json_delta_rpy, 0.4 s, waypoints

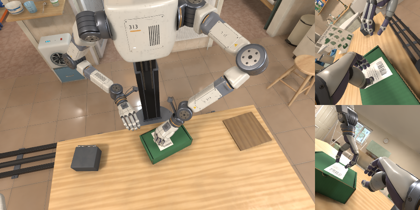R 356 -117 947, 67 22 -71, 68 20 71, 21, tips 15 29 125, 21 64 125, 4 65 125, -12 65 122, -27 67 109. L 426 8 907, 0 0 -100, -28 96 0, 34, tips 15 -23 124, 21 -72 125, 4 -72 125, -13 -73 122, -28 -75 109. Base. Camera 804 -64 1762, -56 8 -82, 19 98 -4

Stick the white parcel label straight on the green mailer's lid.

{"right": {"position": {"x": 0.0, "y": -0.5, "z": -0.1}, "rotation": {"roll": 0.0, "pitch": 0.3, "yaw": -0.4}, "thumb": {"thumb_x": -0.1, "thumb_y": 0.1, "thumb_z": 0.0}, "index": {"index_x": -0.1, "index_y": -0.8, "index_z": 0.3}, "middle": {"middle_x": 0.0, "middle_y": -0.4, "middle_z": 0.0}, "ring": {"ring_x": 0.0, "ring_y": 0.2, "ring_z": 0.1}, "little": {"little_x": -0.9, "little_y": -0.5, "little_z": 0.0}}, "left": {"position": {"x": -46.3, "y": -13.2, "z": -11.1}, "rotation": {"roll": -0.3, "pitch": -0.3, "yaw": 0.0}, "grip": 0.38, "thumb": {"thumb_x": 0.3, "thumb_y": 1.7, "thumb_z": 0.1}, "index": {"index_x": 0.0, "index_y": -0.8, "index_z": 0.0}, "middle": {"middle_x": 0.0, "middle_y": -0.5, "middle_z": -0.1}, "ring": {"ring_x": 0.0, "ring_y": 0.2, "ring_z": 0.0}, "little": {"little_x": 0.1, "little_y": -0.3, "little_z": 0.0}}, "base": {"forward": 0.0, "left": -0.9, "turn_left": 0.0}}
